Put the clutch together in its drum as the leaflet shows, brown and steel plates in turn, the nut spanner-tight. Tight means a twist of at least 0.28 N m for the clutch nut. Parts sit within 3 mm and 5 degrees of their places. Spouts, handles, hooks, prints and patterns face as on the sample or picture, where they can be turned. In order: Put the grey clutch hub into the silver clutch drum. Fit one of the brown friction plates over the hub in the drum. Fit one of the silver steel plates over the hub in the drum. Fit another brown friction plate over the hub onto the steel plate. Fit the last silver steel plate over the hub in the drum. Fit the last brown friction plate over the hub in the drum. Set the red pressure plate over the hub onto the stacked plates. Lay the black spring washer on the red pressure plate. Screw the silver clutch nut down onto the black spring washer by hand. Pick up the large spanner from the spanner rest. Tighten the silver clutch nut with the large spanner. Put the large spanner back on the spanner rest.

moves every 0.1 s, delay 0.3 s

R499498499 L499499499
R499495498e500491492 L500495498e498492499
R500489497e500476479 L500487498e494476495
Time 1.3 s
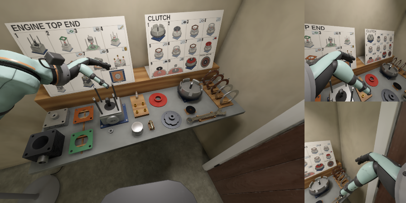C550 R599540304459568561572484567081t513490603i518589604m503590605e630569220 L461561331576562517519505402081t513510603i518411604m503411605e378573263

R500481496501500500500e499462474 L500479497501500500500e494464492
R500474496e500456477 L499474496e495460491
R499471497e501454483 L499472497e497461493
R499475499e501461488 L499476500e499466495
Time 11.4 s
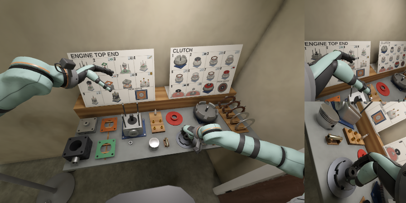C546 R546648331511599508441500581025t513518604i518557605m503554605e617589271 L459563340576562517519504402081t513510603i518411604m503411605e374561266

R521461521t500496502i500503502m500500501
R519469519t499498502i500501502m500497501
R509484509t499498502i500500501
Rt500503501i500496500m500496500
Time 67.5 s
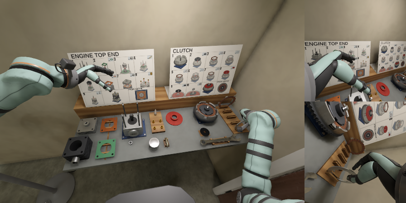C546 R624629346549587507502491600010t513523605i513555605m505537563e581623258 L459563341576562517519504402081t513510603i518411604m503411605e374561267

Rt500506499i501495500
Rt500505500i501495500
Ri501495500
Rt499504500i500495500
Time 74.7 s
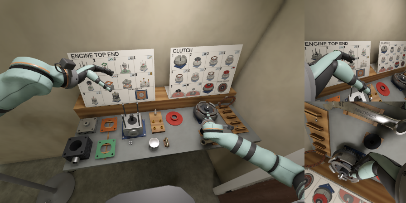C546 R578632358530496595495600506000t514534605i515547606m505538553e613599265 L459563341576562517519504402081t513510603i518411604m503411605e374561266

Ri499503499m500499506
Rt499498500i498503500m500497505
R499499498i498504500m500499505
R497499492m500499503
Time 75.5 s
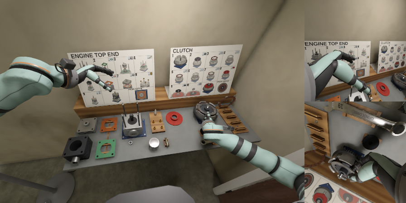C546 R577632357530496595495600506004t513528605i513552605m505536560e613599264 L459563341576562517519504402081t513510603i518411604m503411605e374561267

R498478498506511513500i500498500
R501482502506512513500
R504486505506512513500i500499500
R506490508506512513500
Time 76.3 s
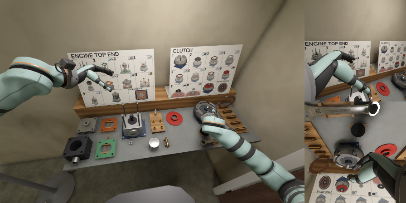C546 R578620355560499580465590527010t513524605i513556605m505536562e606607262 L459563341576562517519504402081t513510603i518411604m503411605e374561267

R509494510506512512500
R510495510506511512500
R510495511506511513500
R509494511505512513500
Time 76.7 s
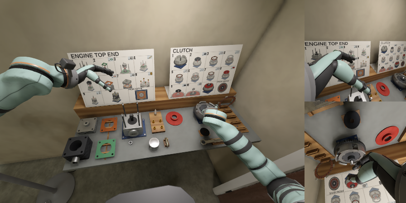C546 R583618360573507568454579541010t513524605i513556605m505536562e601611264 L459563341576562517519504402081t513510603i518411604m503411605e374561267

R509494510505512513500
R509494510506511513500
R510495510506511513500
R510495511506511513500
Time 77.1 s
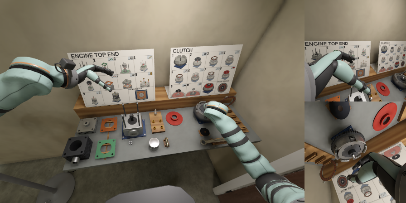C546 R587617365582517555448565556010t513524605i513556605m505536562e596613267 L459563341576562517519504402081t513510603i518411604m503411605e374561266

R510495511506512513500
R510495510505512513500
R510495510505511513500
R511496511506511513500
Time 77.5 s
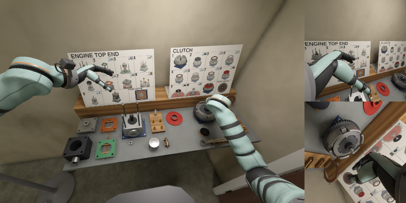C546 R591616369585528544447551568010t513524605i513556605m505536562e591614272 L459563340576562517519504402081t513510603i518411604m503411605e374561266

R510496511506512513500
R510496510506512512500
R511497510505511512500
R511497511505511513500
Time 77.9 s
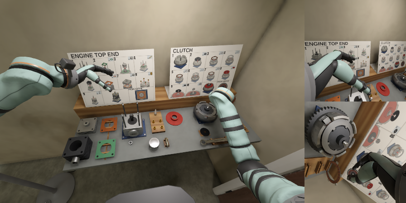C546 R596615374584543532452534581010t513524605i513556605m505536562e586614277 L459563340576562517519504402081t513510603i518411604m503411605e374561266

R511496511506512513500
R511497510506512513500
R511497510506511513500
R511496510506511513500
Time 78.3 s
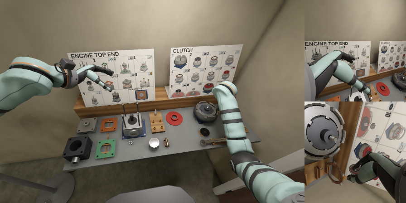C546 R601615379578559519464517592010t513524605i513556605m505536562e582612283 L459563340576562517519504402081t513510603i518411604m503411605e374561266

R511496510506511513500
R511497510506512513500
R511498509505512512500
R511502507505511512500
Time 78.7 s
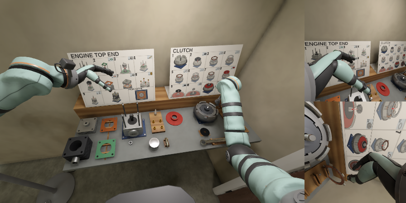C546 R605614384569571513477504597010t513524605i513556605m505536562e579609289 L459563340576562517519504402081t513510603i518411604m503411605e374561266

R510506504505510512500
R510510502504507508500
R509512501
R509513500
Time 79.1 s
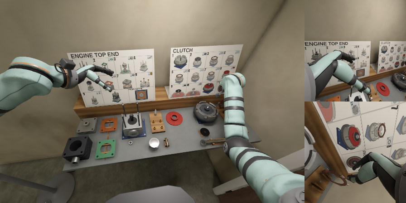C546 R610616388553584507498493600010t513524605i513556605m505536562e577605294 L459563340576562517519504402081t513510603i518411604m503411605e374561266

R509513499
R508512499
R506510499
R503504499
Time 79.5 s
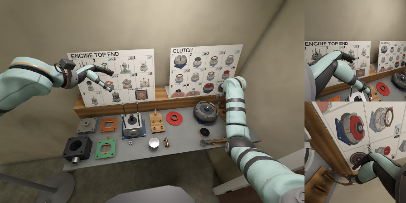C546 R614621389549587507502491600010t513524605i513556605m505536562e578605294 L459563340576562517519504402081t513510603i518411604m503411605e374561266

hold
hold
R496492499
R492485498t500504500i500497500
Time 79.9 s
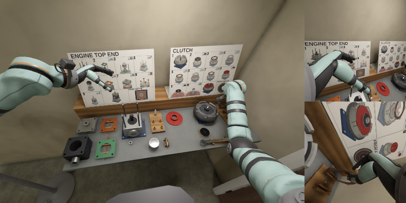C546 R617626389550587507502491600010t513524605i513556605m505536562e580605293 L459563340576562517519504402081t513510603i518411604m503411605e374561266

R488480496500501501500t500507499i500495500
R485479494501503503500
R484486488501508506500t500506500i501495500
R485495483502512509500t500504500i501495500
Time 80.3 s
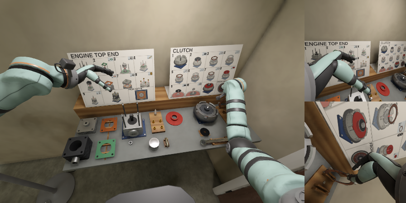C546 R615623389550586507502491600009t513524605i513555605m505536562e579605294 L459563340576562517519504402081t513510603i518411604m503411605e374561266

R486500481502514511500t500504500i501495500
R486502480502515511500t500505500i501495500
R486503480502515511500i501495500
R486505480502514511500t500502499i500497499e487508493
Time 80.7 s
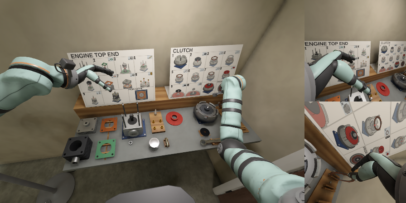C546 R607618383540591504517489598000t513532605i514548606m505536562e572607294 L459563340576562517519504402081t513510603i518411604m503411605e374561266

R486506481502514511500t501507497i501492497m500500498e496509490
R487507481502514511500t500508498i501491497m500500497e497508490
R487508480501514511500t500506499i500495499e497508489
R486509480502514511500t500505499i500498499m500500498e497508488
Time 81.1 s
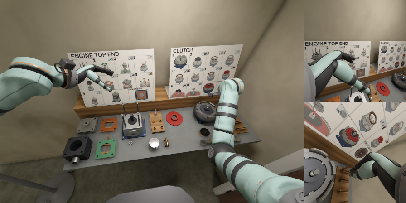C546 R601620376526596500537490592000t513535605i514545606m505536562e564611291 L459563340576562517519504402081t513510603i518411604m503411605e375561266

R488512481502514511500t500504499i500499500m500501500e496509487
R490514484501512509500t501505498i501496499m500500501e497508488
R493516490501507506500t501506498i501495498m500501500e505507488
R498517496t501505498i501495498m500500499e513505489
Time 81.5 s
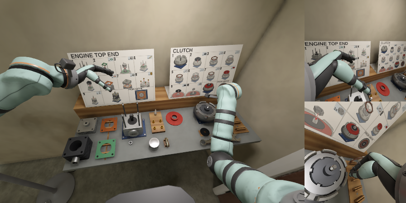C546 R595624367509600499557495582000t512534605i514543605m505536559e562616285 L459563340576562517519504402081t513510603i518411604m503411605e374561266

R501513499i501495498e513502493
R501507499m500500499e510501496
R501502498m500500499e509500497
R501499497t501506498i501493498e508499499
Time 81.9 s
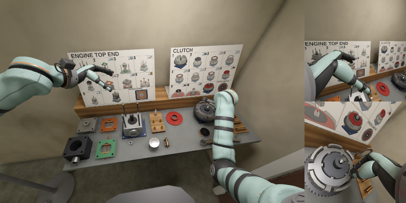C546 R591632363500600500567500574000t512535605i514544606m505537559e564619279 L459563340576562517519504402081t513510603i518411604m503411605e375561266

R502491498t501507498i501491497m500500498
R501483499m500500497
R500482499t501508498
R500484499i501491497m500500498
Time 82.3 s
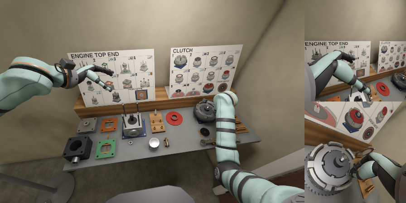C546 R592633363500600500567500574000t512536604i514544606m505537558e568619277 L459563340576562517519504402081t513510603i518411604m503411605e374561266

R500490499
Rt501504498i501495498
Rt501503499i501497499m500500502
Ri501498499m500500504
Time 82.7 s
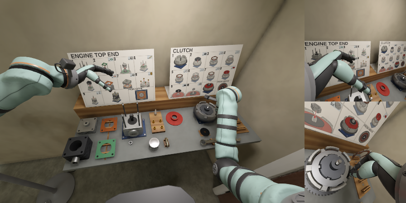C546 R592627363500600500567500575000t512536605i514544606m505537555e567618280 L459563340576562517519504402081t513510603i518411604m503411605e374561266

Rt501502499i500501500m500500505
Rm500500504
Rm500500503
Rt500504499i500500499
